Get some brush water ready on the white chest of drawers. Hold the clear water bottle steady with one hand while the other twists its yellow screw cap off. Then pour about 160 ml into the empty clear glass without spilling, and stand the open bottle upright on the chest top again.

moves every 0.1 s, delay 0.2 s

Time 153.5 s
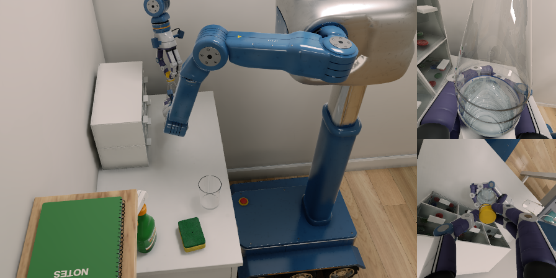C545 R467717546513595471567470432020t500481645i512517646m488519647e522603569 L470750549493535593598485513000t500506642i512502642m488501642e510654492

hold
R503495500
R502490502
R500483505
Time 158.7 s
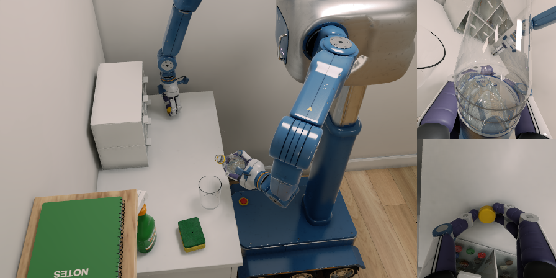C545 R463774563500600500554500416026t500477646i512519646m488522647e502641569 L516751473437525573543433560000t500506642i512502642m488501642e554659406

R515468485494520491500t500478500i500524500m500523500 L506501501503500495500
R517474478491526489500m500512500 L507501501503500494500
R517483473489529487500 L507502502502500493500
R517489471488529485500 L506502502503500493500
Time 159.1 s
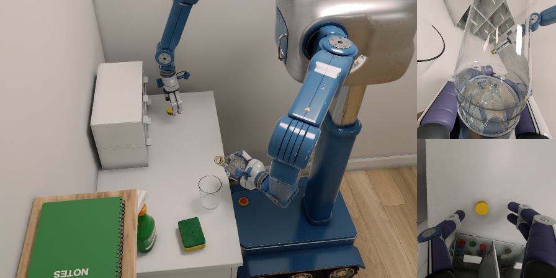C545 R465766561504600497543496410077t500452645i512545647m488546647e504633568 L517752474438526574540429558000t500506642i512502642m488501642e553660407

R516490471487528484500 L505502502503500494500
R517490471486527483500 L506503502503500494500
R518488471485527482500 L506503502503500493500
R519487472485526481500 L506503502503501493500
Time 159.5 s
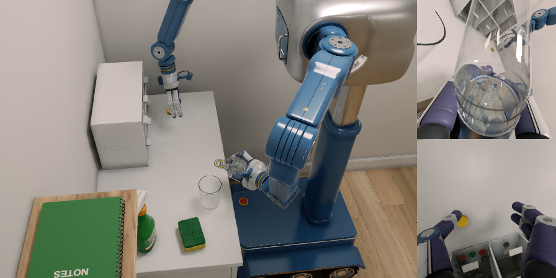C545 R472759548520595475494475403090t500446646i512553647m488553647e505631569 L519754475441528575533423554000t500506642i512502642m488501642e551660407

R519487472484525480500 L506503502503501493500
R519487472484525478500 L506503501503500493500
R518487472484524478500 L505503501503500494500
R519488473484522477500 L505502501503500494500
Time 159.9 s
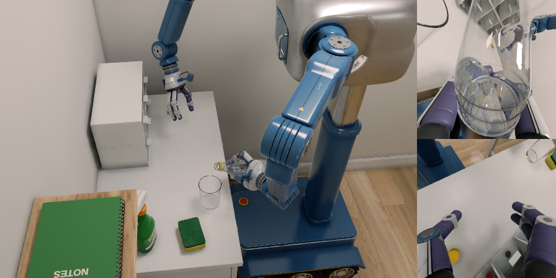C545 R479753535528580447451464420090t500446646i512553646m488553647e503633571 L520756476444530577525417550000t500506642i512502642m488501642e549661409

R519488473484521477500 L504502501502500494500
R519488473484521477500 L504500501502500495500
R518487472484520477500 L504499501502500496500
R517488475485517478500 L504498500501500497500
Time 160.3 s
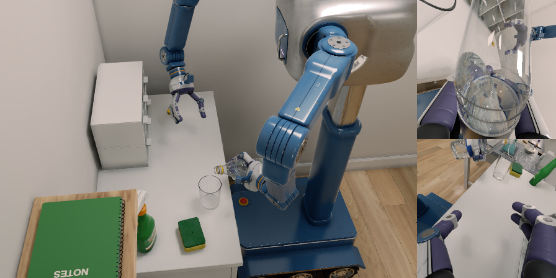C545 R486748523528555422418472451090t500446646i512553646m488553647e502638572 L521757477446531579518413546000t500506642i512502642m488501642e547662410

R516490478486515481500 L504498500501500497500
R512492484490510487500
R509495490494506492500 L503498499500500498500
R505497496497503496500
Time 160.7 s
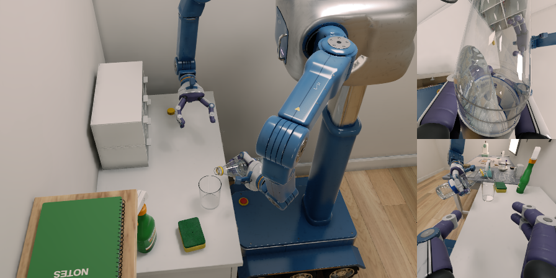C545 R491743512519529406403493479090t500446646i512553646m488553647e501645568 L522757477447531579514411544000t500506642i512502642m488501642e547662410

hold
R502499500499500500500 L502498500
hold
hold
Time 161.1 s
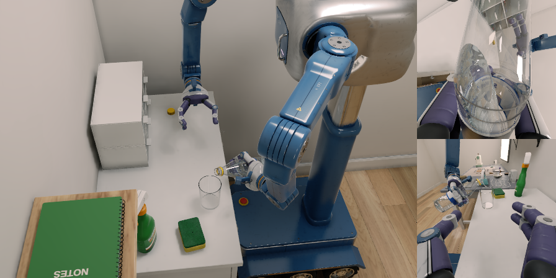C545 R493741509515523404401500485090t500446646i512553646m488553647e502647566 L522757477448531579513411544000t500506642i512502642m488501642e548662409

hold
hold
hold
hold
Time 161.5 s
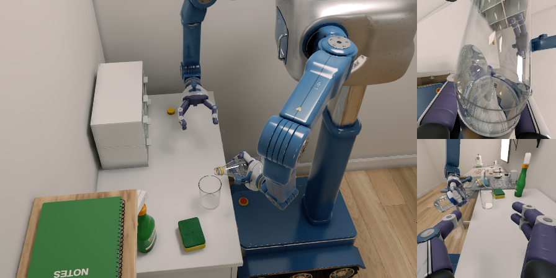C545 R493741509515522404401500484090t500446646i512553646m488553647e502648566 L522757477448531579513411544000t500506642i512502642m488501642e548662409

hold
L503499499
hold
hold
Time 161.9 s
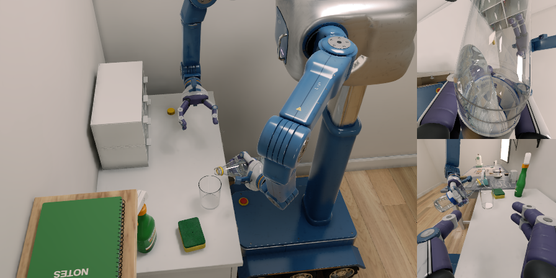C545 R493741509515522404401500484090t500446646i512553646m488553647e502648566 L522757477448531579513411544000t500506642i512502642m488501642e548662409

hold
L503496500503500495500
L504494501506500491500
L505494501506500490500
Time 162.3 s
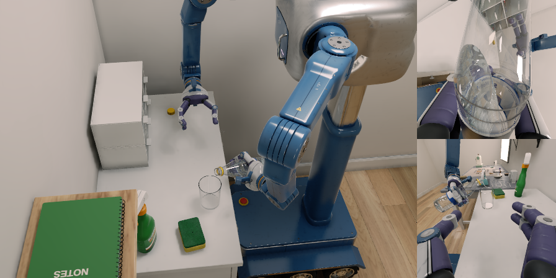C545 R493741509515522404401500484090t500446646i512553646m488553647e502648566 L523757477448531580512411543000t500506642i512502642m488501642e548662409

L506494500505500490500
L505494500505500491500
L504494500505500491500m500519489
L504494500504500492500
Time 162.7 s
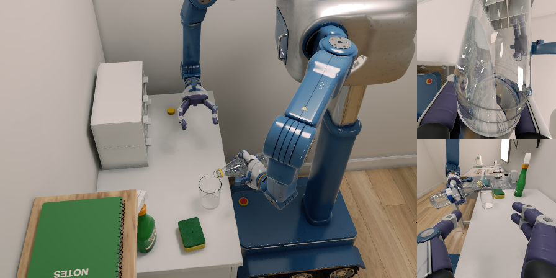C545 R493741509515522404401500484090t500446646i512553646m488553647e502648566 L524755478452531582499406535000t500506642i512502642m488501642e551660408

L503495499503500493500
L503495499502501494500
L503496499502501495500
L503496499502500497500
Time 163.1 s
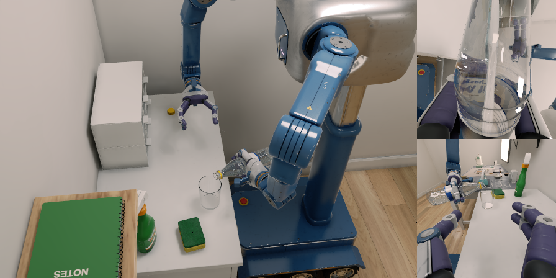C545 R493741509515522404401500484090t500446646i512553646m488553647e502648566 L524754478456531584489405529000t500506642i512502642m488502642e553658406

L503497499501500498500
hold
hold
hold
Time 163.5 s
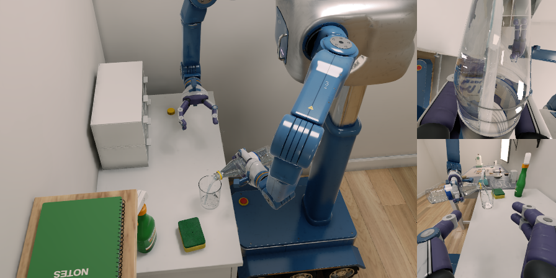C545 R493741509515522404401500484090t500446646i512553646m488553647e502648566 L525753478457530585486405527000t500506642i512502642m488502642e554658406

L502497499
L502497499499499499500
hold
hold
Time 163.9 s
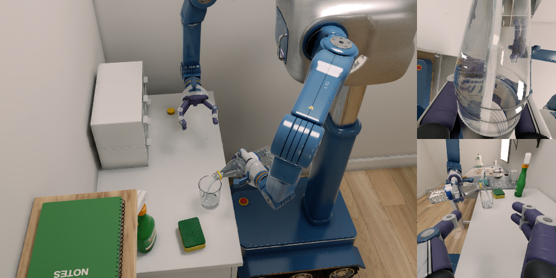C545 R493741509515522404401500484090t500446646i512553646m488553647e502648566 L524753478457530585486405527000t500506642i512502642m488502642e554658406

L503497499
hold
L503497499500500499500
hold
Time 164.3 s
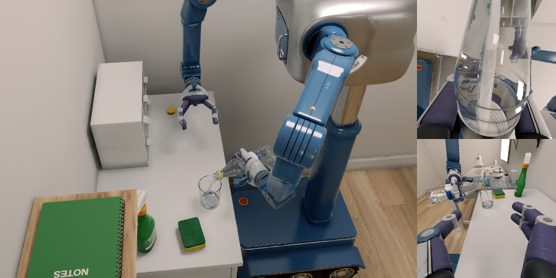C545 R493741509515522404401500484090t500446646i512553646m488553647e502648566 L524753478457531585485405527000t500506642i512502642m488502642e555657405

hold
hold
hold
L502498499500501499500
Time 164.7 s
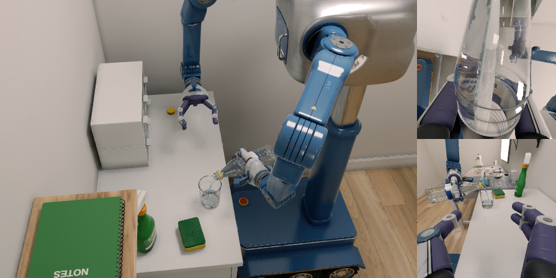C545 R493741509515522404401500484090t500446646i512553646m488553647e502648566 L524752478457531585485405527000t500506642i512502642m488502642e556657405

hold
L503498499500500499500
L503497498
L503497498500500498500
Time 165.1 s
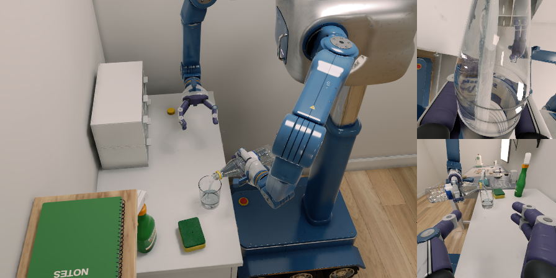C545 R493741509515522404401500484090t500446646i512553646m488553647e502648566 L524753478458531585484405526000t500506642i512502642m488502642e555657406

hold
hold
hold
hold
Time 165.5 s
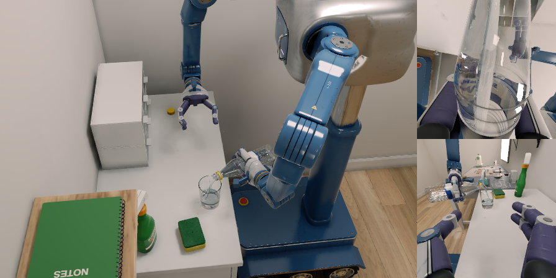C545 R493741509515522404401500484090t500446646i512553646m488553647e502648566 L524752478458531585483405526000t500506642i512502642m488502642e556657405

hold
L503497499
L503496499
L503496499
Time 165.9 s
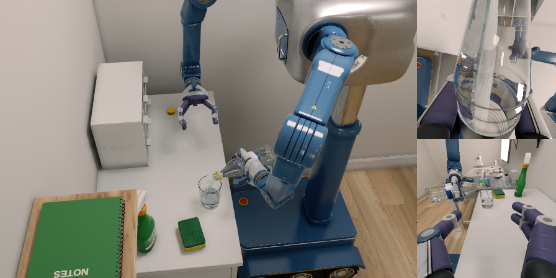C545 R493741509515522404401500484090t500446646i512553646m488553647e502648566 L524752478458531585483405526000t500506642i512502642m488502642e556657405

hold
L503497499500500499500
hold
hold
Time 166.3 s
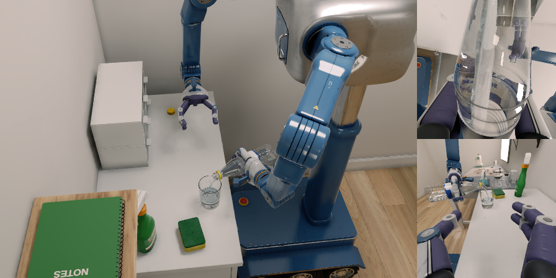C545 R493741509515522404401500484090t500446646i512553646m488553647e502648566 L524752478458531585483405526000t500506642i512502642m488502642e557657405

hold
L503497498500499499500
L503496498501499498500
hold
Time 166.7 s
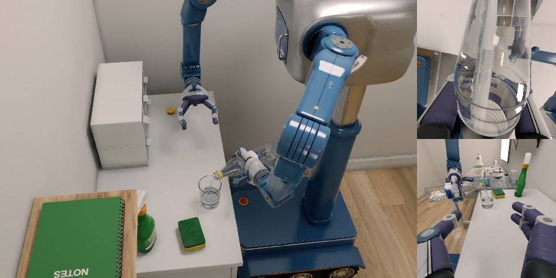C545 R493741509515522404401500484090t500446646i512553646m488553647e502648566 L524752478458531585482405526000t500506642i512502642m488502642e557656405

hold
L502497498500500499500
hold
L503497499500500499500
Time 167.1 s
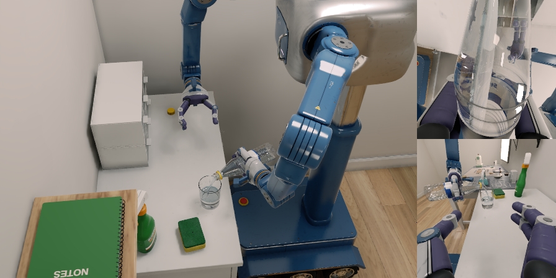C545 R493741509515522404401500484090t500446646i512553646m488553647e502648566 L524751478458531585481405524000t500506642i512502642m488502642e558656404

hold
hold
hold
L503498498499501500500
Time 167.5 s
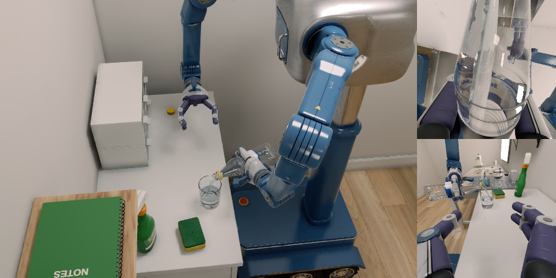C545 R493741509515522404401500484090t500446646i512553646m488553647e502648566 L524751478458530586480405524000t500506642i512502642m488502642e558656404

L504499498499501501500
hold
L503498499
L502497499500500499500
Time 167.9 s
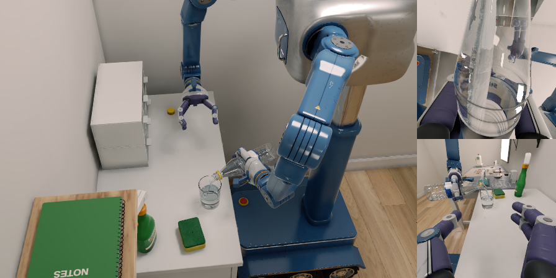C545 R493741509515522404401500484090t500446646i512553646m488553647e502648566 L525751478459531586481405525000t500506642i512502642m488502642e558656404

hold
hold
hold
hold
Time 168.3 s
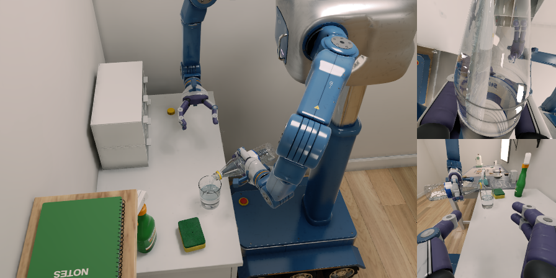C545 R493741509515522404401500484090t500446646i512553646m488553647e502648566 L524751478459531586480405524000t500506642i512502642m488502642e557656404

hold
hold
L503497498500500499500
hold
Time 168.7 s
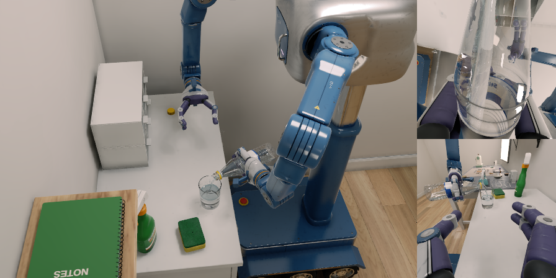C545 R493741509515522404401500484090t500446646i512553646m488553647e502648566 L524751478459530586480405524000t500506642i512502642m488502642e557656404

L503497499
L503497499
hold
L503497498500500499500
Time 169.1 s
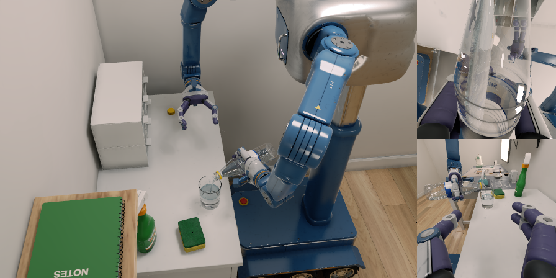C545 R493741509515522404401500484090t500446646i512553646m488553647e502648566 L524751478459530586480405524000t500506642i512502642m488502642e558656404

L503498498499500500500
L503503498496500505500
L502508499493500511500
L501509499492500514500
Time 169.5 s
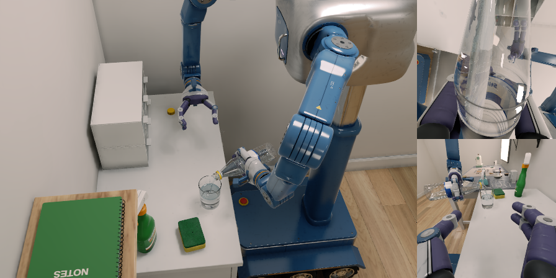C545 R493741509515522404401500484090t500446646i512553646m488553647e502648566 L524751478459531586481405525000t500506642i512502642m488502642e558656404

L500507499492500514500
L499505498491500513500
L499504497492500512500
L500503497494500510500
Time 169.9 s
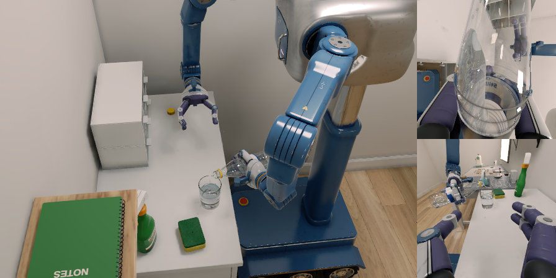C545 R493741509515522404401500484090t500446646i512553646m488553647e502648566 L523755478452531582500407536000t500506642i512502642m488502642e551659407

L500503498495500508500
L501501499497500504500
hold
hold
